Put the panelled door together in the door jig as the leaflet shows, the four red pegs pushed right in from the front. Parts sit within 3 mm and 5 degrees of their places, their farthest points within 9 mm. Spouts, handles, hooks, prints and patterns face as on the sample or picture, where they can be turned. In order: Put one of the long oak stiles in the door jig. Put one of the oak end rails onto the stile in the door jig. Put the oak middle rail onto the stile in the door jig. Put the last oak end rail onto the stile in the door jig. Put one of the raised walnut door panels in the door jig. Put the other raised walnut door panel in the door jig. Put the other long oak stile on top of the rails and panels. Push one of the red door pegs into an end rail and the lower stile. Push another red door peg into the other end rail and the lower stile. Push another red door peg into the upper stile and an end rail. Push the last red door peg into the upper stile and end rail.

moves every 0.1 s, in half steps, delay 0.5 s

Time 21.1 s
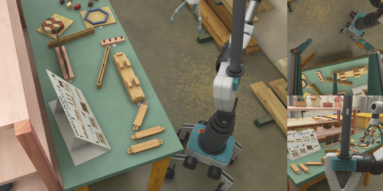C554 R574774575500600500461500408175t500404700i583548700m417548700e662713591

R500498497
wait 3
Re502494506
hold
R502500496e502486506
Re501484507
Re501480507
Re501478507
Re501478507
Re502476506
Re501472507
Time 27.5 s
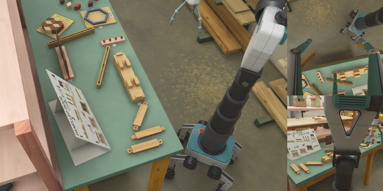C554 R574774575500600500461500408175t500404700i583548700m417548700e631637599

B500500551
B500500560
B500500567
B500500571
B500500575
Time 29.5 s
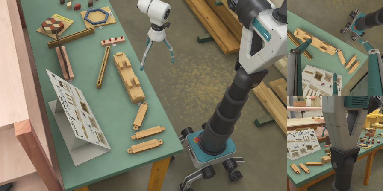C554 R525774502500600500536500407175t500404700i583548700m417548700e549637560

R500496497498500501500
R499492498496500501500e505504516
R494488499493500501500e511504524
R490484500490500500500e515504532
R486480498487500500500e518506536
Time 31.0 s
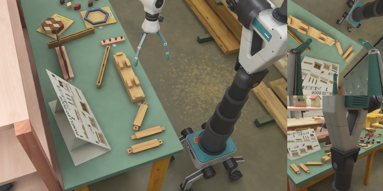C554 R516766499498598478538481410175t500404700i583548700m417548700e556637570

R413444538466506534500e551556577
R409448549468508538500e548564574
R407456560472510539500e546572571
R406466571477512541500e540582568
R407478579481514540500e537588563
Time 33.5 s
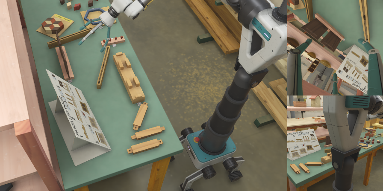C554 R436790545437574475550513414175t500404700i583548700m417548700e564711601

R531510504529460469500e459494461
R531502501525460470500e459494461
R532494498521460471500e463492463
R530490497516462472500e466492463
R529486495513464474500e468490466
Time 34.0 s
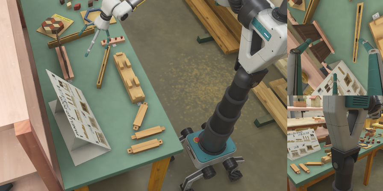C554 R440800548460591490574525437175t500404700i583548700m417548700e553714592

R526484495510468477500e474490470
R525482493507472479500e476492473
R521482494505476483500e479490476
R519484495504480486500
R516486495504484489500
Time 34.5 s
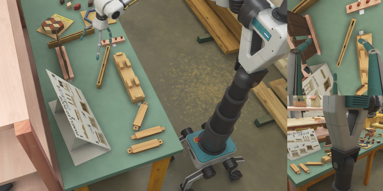C554 R447801549483599497593515466175t500404700i583548700m417548700e545712585

R512488496502488493500
hold
R506494498500498497500
hold
hold
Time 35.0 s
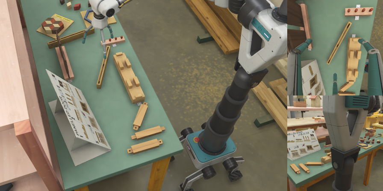C554 R452799548497600499599503485175t500404700i583548700m417548700e541710580

hold
hold
hold
R504494499
R505494496
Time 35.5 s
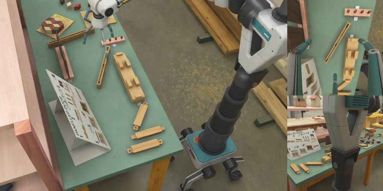C554 R454798548500600500599500489175t500404700i583548700m417548700e540709579

hold
R505494496
hold
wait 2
R507534499t500504500i496498500m504498500
R508570501t500510500i491495500m509495500
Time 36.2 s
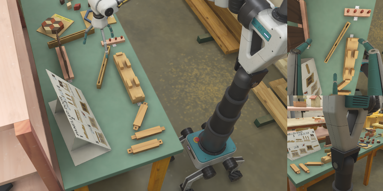C554 R454798548500600500599500489175t500404700i583548700m417548700e540709579

R509600498t500512500i490494500m510494500
R506606495t500511500i490494500m510494500
R506600495t500511500i490494500m510494500
R506586495t500511500i490495500m510495500
R506564498500498503500t500511500i490495500m510495500e493526478
R504544499t500511500i490494500m510494500
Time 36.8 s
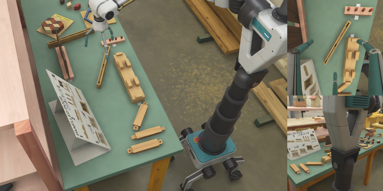C554 R454805548500600500599500489164t500411700i576544700m424544700e540711578

R503522500t500511500i491494500m509494500
Rt500511500i491494500m510494500
R503500498t500511500i490494500m510494500
Rt500511500i490494500m510494500
Rt500512500i490494500m510494500
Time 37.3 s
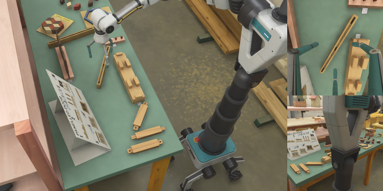C554 R455824547500600500599500489127t500430700i561535700m439535700e538720573

Rt500504500i495497500m505497500
R504496499t500514498i482490497m518490497
Rt500502500i498499500m502499500
R504500499t500510499i489494499m511494499
R504510499500502500500t500496501i507504501m493504501
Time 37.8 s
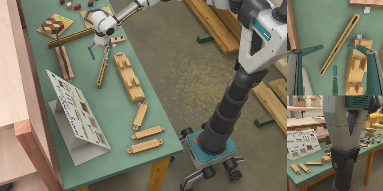C554 R455827547500600500599500490091t500448700i545526700m455526700e538720572

R503520498
R503532498
R503538498t500498500
R504536499
R503532500
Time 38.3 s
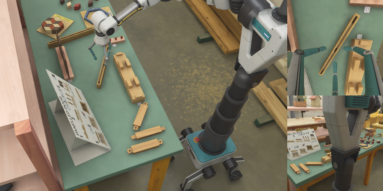C554 R455827547500600500599500490064t500460699i533519699m468519699e538720572

R503528498
R504524499
R503516498
R503508498
hold
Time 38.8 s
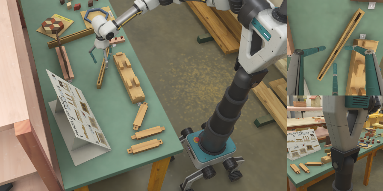C554 R455834547500600500599500489077t500455700i539522699m461522699e538724569

hold
hold
Rt500513500i490494500m510494500
Rt500508502i488493500m512493500
Rt500508502i488493500m512493500
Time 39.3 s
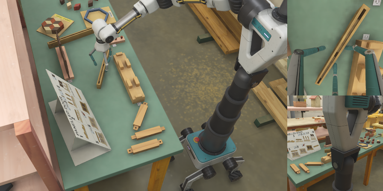C554 R455839547500600500599500489077t500455700i539522699m461522699e537727567

Rt500508501i493496500m507496500
Rt500511500
Rt500512500
Rt500511500
Rt500511499
Rt500512498
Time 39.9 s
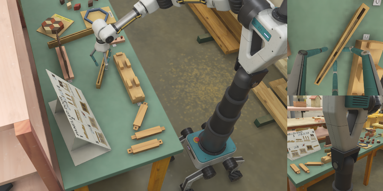C554 R455839547500600500599500489052t500464701i527516699m473516699e537727566

Rt500513498
Rt500513498m499499500
Rt500513497i500497500m499496500
Rt500515496i501493500m499493500
Rt500517494i501489499m499489499
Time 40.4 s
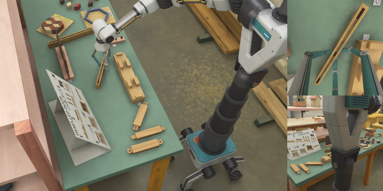C554 R455839547500600500599500489037t500482701i525515699m475515699e537727566

R504492499t500518494i500486499m500486499
R504484499t500518493i499485498m501485498
R503468500
R502450499
R506436495500498500500
R515428490500496500500
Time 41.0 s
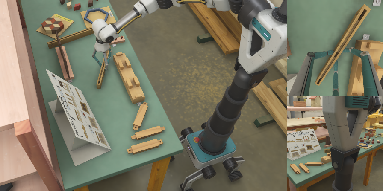C554 R455839547500600500599500489036t500488701i525518700m475518700e537727566

R535426477500486500500
R562424462500474500500e523458555
R584428449500464500500e534458562
R601436441501460502500e538462562
R611448438501458502500e538470554
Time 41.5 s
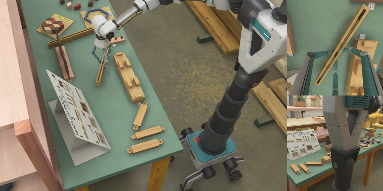C554 R455831547500600500599500489036t500487701i525516700m475516700e538724570

R618458440500460500500
R616470444498464501500
R610482452497468500500
R584498464497476500500
R550516479
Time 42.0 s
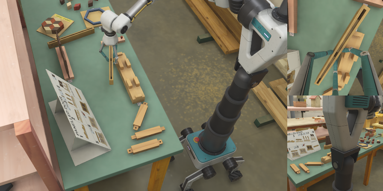C554 R469817538498600500599502511036t500487701i525516700m475516700e544715583

R523522490
hold
hold
hold
hold
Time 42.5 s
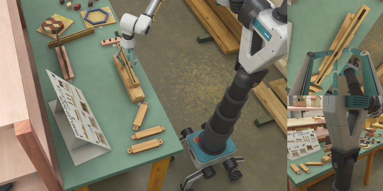C554 R491813527497600499594503535036t500487701i525516700m475516700e552711592

R503504500500498500500
R503512500
R504520499502498499500
R504522499502498499500
R504524499
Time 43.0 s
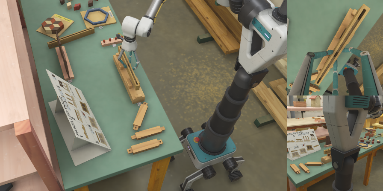C554 R492816527498600499593502535036t500487701i525516700m475516700e552712592

R504522499
R503524498
R503526498
R503526498501500502500
R503524500
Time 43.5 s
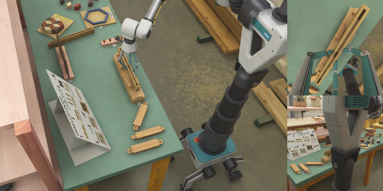C554 R493820527499600499593502537036t500487701i525516700m475516700e551714591

R502518499
R502510499
hold
hold
hold
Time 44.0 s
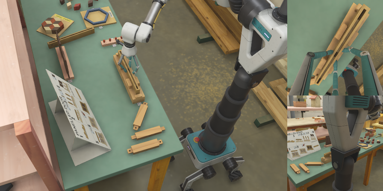C554 R493826527499600500593501537036t500487701i525516700m475516700e551716589

Rt500492499i513508500m487508500
Rt500484503i514508501m486508501
Rt500481504i515509501m485509501
R504498499t500481503i511507500m489507500
Rt500480502i503501499m495502499
Rt500480501m495501498
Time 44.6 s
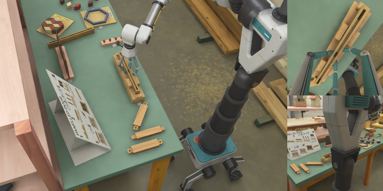C554 R493828527498600500593502537036t500487701i525516700m474516700e550717589

Rt500480500i501497498m495500498
Rt500480499i501497499m495500499
Rt500480498i500497499m495499500
Rt500480497i499499501m496499502
Rt500480496i499501502m499498503
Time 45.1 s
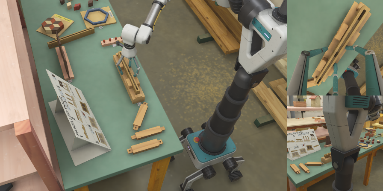C554 R492828527498600500593502537076t500461705i540526700m460525700e550717589

Rt500482496m502497503
Rt500487497i500501500m502497503
Rt500492498m501499501
R502492499m499501500
R502480499t500498500m496504498
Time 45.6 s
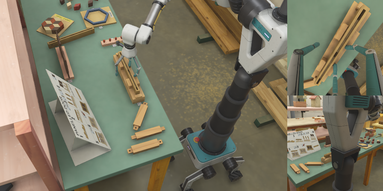C554 R493828527498600500593502537098t500427703i540522699m459524698e551717589

R502464493m495505496
R505450483t500500501m498502498
R507448464t500501501m500499500
R510456441t500502500
R512470415e466504463
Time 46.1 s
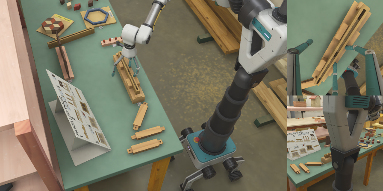C554 R493828527498600500593502537109t500407699i540523699m462521701e551717589

R514482392t500501500
R516490378
R518494371499502498500
R518496371
R518498371500502497500
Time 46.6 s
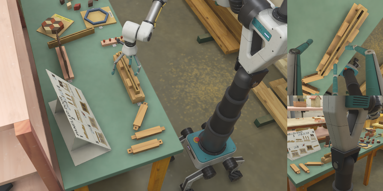C554 R493820522498600500593502537111t500407700i540523699m459524699e550715589

R518500371
R520502370502502499500
R520504370500502497500
R520506370
R521508371500502497500e473522391
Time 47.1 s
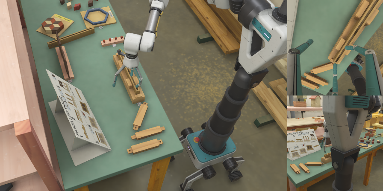C554 R496817497499600500593501536111t500408700i540523699m459524700e539720574

R521512371e478518390
R524512372
R527516372
R527514372500502500500
R528516374
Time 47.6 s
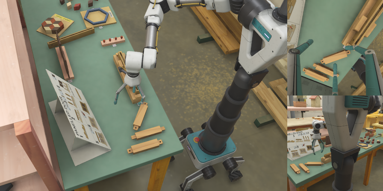C554 R500819469501600500594499535111t500408700i540523699m459524700e531727552

R526516375
R526518375500500500500
R526520388
R525528409500500500500
R520534438
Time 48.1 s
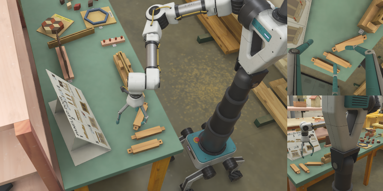C554 R504822441502600501594498534110t500408700i540523699m459524700e527732527

R518536468
R511528489
R507516499
hold
hold
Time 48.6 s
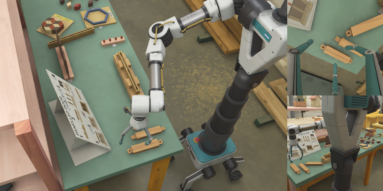C554 R509827416503600502594496534110t500408700i540523699m459524700e531735502

hold
hold
hold
hold
hold
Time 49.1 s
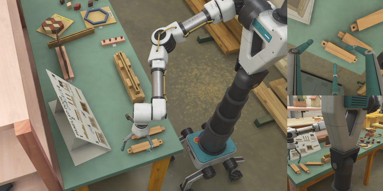C554 R511832412503600501594497534110t500408700i540523699m459524700e534738497

hold
Ri495497500m506497500
hold
Rm505497500
R504500499
hold
hold
R502498499
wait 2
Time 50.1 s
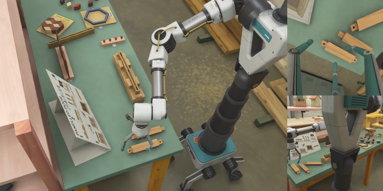C554 R511833412503600501594497534103t500408700i536521699m465521700e534738497

R503504500
R506514501500502500500
R508526501
R508534501
R508534501
R508532501
R510528503
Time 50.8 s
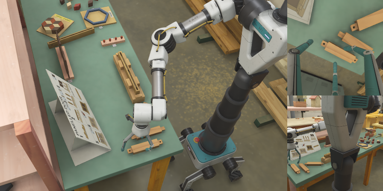C554 R511833412503600501594497534102t500408700i535521699m465520700e534739497

R510524503
R507516502
R506512501
hold
hold
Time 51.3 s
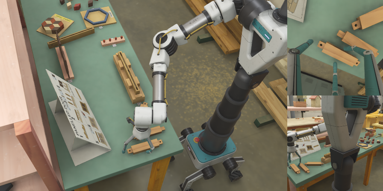C554 R513841413503600501594496533102t500408700i535521699m465520700e536742496

hold
hold
Ri490494501m510494501
hold
Ri490494501m510494501
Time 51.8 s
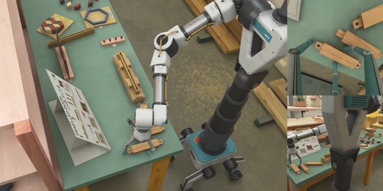C554 R514844413503600501594497533102t500408700i535521699m465520700e537744496

Ri489494500m511493500
Ri489493499m512493499
Ri487493498m514493498
Ri488496498m513496497
Ri488498499m512499498
hold
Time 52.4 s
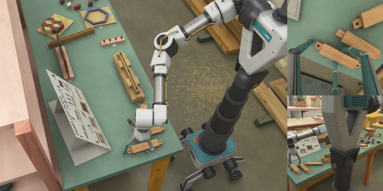C554 R514844413503600501594497533087t500408700i526515701m475514701e537744496

Ri488498498
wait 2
R502490499e494490499
R502478499
R502458503
R502442509498500504500
R504428525497500512500
R509426544496500521500
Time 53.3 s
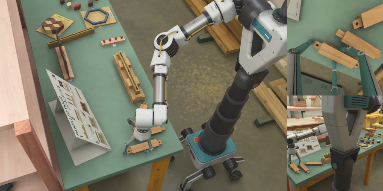C554 R514844413503600501594497533083t500408700i524511702m476510702e537744496

R511424565493500531500
R513424579491498537500
R514428586489498541500
R515434587488498543500
R514440583486498544500
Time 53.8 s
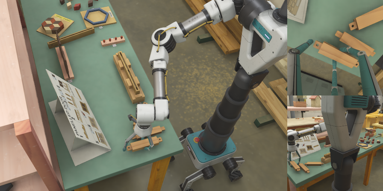C554 R513835415500600500594499533083t500408700i524511702m477510702e534740501

R515448580486500544500
R515456574486500544500
R513464571487498545500
R512470570487498545500
R510472571486498544500
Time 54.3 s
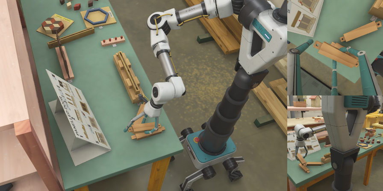C554 R513820431473596493590528533083t500408700i524511702m477511702e529736526

R510474574485498545500
R509474577485498545500
R510476581483498544500
R508476585482498545500e544496588
R506476589482498545500e545488589
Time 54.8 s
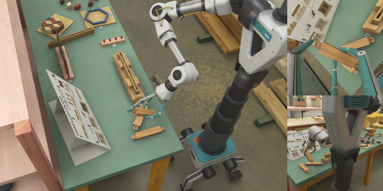C554 R514810447443581484575559529083t500408700i524511702m477511702e533738545

R506478592482496545500e545482587
R507478596482496545500e547478585
R506478602482496545500e549476581
R503478602481496543500e549476576
R501480596481496540500e553480570
